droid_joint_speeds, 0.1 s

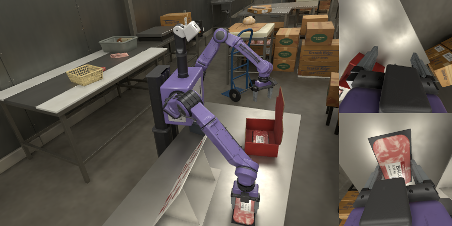R joints 140 43 -15 83 -13 -55 82, 461 -559 15, 0 0 -100, -100 -1 0, 80. L joints 152 11 9 104 -2 -59 155, 500 235 133, 0 0 -100, 82 57 0, 94. Torso joints 676. Base. Camera 494 -1271 883, -35 80 -49, 93 34 -12

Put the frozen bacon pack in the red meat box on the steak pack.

[0.23, -0.07, -0.10, 0.07, 0.06, -0.15, 0.04, 0.20, 0.01, 0.01, 0.00, 0.01, 0.00, 0.01, 0.00, 0.00, 0.000, 0.000, 0.000, 0.00]
